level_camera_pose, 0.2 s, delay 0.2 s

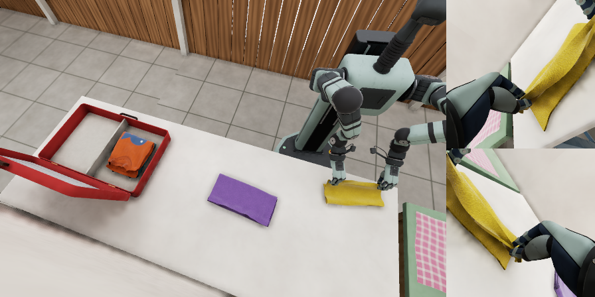R 515 1019 388, 2 97 -23, 1 -23 -97, 2, tips 12 29 106, 17 44 106, 1 44 107, -11 39 103. L 710 1019 366, -5 97 -23, 21 23 95, 2, tips 12 -30 105, 14 -46 106, 4 -44 106, -10 -38 103. Base. Camera 1082, 0 87 48, 100 0 0
R629755347502597477501477403002t500500500i500500500m500500500r500500500 L678755342495597477521523595002t500500500i500500500m500500500r500500500 B500500500

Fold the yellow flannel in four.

R628750340502598481502481402000t504526489i499483493m502490495 L677750336495598481521520596000t503477491i503514494m500508496r500501500
